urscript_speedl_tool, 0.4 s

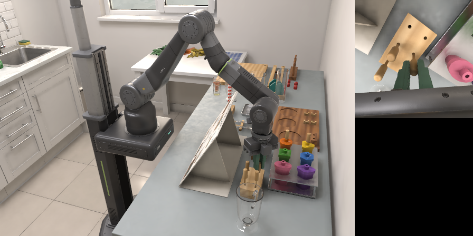R 253 729 889, 0 100 0, 95 0 33, 12. Base. Camera 1685, -3 50 87, 100 6 0

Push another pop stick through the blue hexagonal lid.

speedl(in_tool([-0.002, 0.014, -0.169, 0.00, 0.00, 0.00]), a=5)
rq_move(254)
set_base([0.000, 0.000, 0.000])
